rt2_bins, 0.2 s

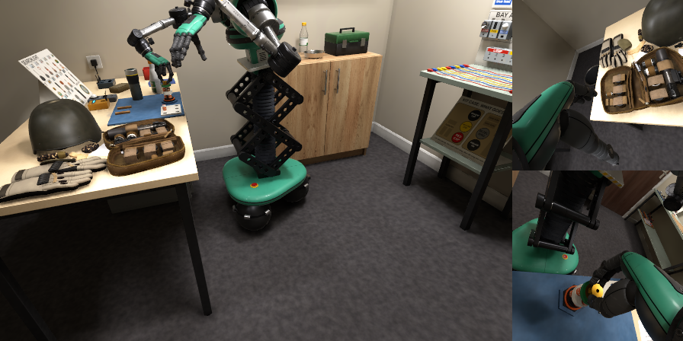R 459 -10 869, 1 2 -100, -88 47 0, 17, tips 14 32 124, 23 61 125, 6 65 125, -10 43 56, -22 42 51. L 346 478 1032, 0 1 -100, -85 -53 -1, 96, tips 15 12 123, 21 -106 124, 4 -106 125, -12 -107 122, -28 -104 102. Base. Camera 388 1541 1207, -19 -84 -51, -97 25 -5

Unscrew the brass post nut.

0 129 129 128 127 127 213 251 128 128 128 128 128 128 128 128 128 128 128 128 128 128 128 128 128 128 128 128 128 0 128 128 128 128 128 128 128 128 128 128 128 128 128 128 128 128 128 128
